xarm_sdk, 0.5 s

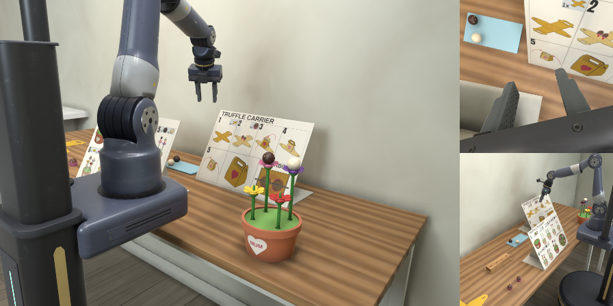R 512 166 329, 29 18 -94, 49 -87 -1, 46. Base. Camera -422 -689 475, 75 60 -27, 63 -78 2
arm.set_servo_cartesian([511.8, 165.5, 329.3, -179.2, -20.0, 28.9])
arm.set_gripper_position(353)
base.move(0.0, 0.0, 0.0)

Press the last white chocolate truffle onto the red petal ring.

arm.set_servo_cartesian([536.2, 291.6, 338.0, -179.3, -21.1, 42.1])
base.move(0.1, -0.2, 0.0)
